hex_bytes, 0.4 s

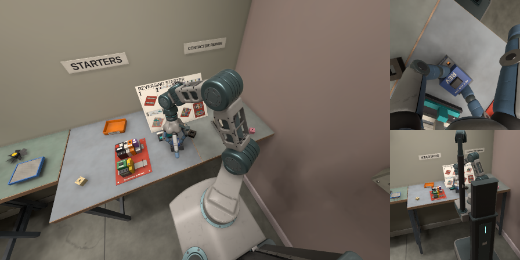R -109 626 420, 4 97 -22, -98 0 -18, 33, tips 0 -26 156, 118 0 144, 0 27 157, -118 0 144. Base. Camera 695, 0 78 63, 100 0 0

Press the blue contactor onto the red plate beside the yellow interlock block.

8AB9086E57BB801928E2B80080080078F80084D8007F37F887180084C800800800
